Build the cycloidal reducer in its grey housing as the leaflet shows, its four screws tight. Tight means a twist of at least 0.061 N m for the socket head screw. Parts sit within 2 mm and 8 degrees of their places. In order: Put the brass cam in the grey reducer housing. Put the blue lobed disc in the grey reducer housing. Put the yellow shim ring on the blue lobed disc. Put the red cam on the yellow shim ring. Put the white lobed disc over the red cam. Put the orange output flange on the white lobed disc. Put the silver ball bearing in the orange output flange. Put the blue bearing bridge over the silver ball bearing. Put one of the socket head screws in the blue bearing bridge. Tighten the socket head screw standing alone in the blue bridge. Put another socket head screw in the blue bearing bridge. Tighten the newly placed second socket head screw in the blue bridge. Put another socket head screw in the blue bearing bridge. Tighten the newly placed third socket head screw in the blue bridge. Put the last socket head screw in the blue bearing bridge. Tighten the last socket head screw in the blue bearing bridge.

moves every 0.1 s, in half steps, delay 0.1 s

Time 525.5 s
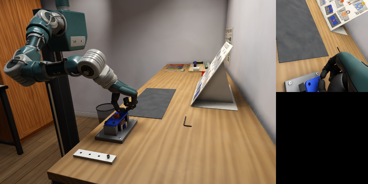C517 R485566403500600500590500543000t517536606i519554608m507544564r490540558l479540552e389523419

Rt501505498m500501499r500501499l500501499
hold
hold
Rr499501499l500501500
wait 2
Rt501504498i501496498m500500501r500500501
Rt500499499i500503499m500500502r500499502l500499501
Rt500497500i501505500m500500503r500499502l500499502
Rt497498500i502504500r500499502
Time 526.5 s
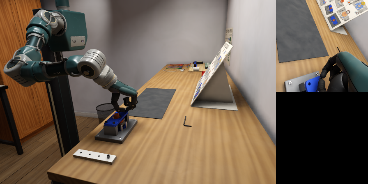C517 R485566403500600500590500543000t518536605i519556607m507544564r490541558l478541552e389523419

Rt494499501i505501501m500500502r500500502l501500502
R499498503t492501500i506498500m500500502r500500502
Rt493501500i505497500r500500502
Rt498503500i502496500l500500501
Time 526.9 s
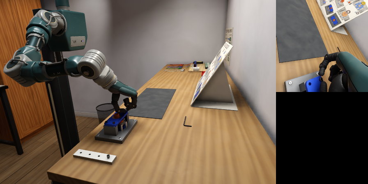C517 R485566403500600500590500543001t510535606i525557608m507544567r490541560l478541554e389523419

Rt503505499i498494499m500500501r500500501
Rt506508498i496492497
Rt506505499i496494498m500500501r500500501l501499501
hold
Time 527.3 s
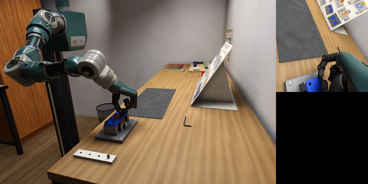C517 R485566403500600500590500543000t511538606i525552608m507544568r490541561l478541555e389523419

Rt505504498i497495497m500500501
Rt505504498
Rt506504497i497495496
hold
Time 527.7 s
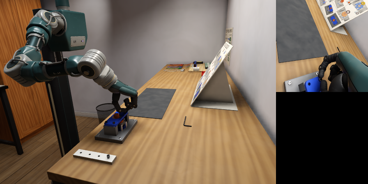C517 R485566403500600500590500543000t512538606i523553609m507544569r490541562l479540556e389523419

Rt506505497i497495496
Rt506506497i499495497
Rr500500501
Rt503500500i500501500
